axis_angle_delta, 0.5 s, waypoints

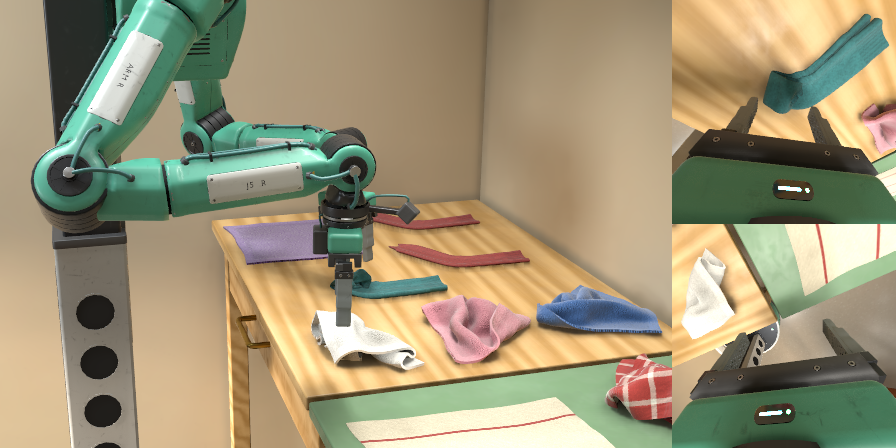R 223 -458 309, -2 1 -100, -25 -97 0, 110. L 369 10 217, 5 -8 -100, 58 -81 10, 75. Base. Camera -136 -1748 846, 25 92 -30, 97 -26 0

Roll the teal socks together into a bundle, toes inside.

right position: 0.0 0.0 0.0
left position: 0.4 -0.5 -2.8; gripper: 8.2
base: 0.0 0.0 0.0
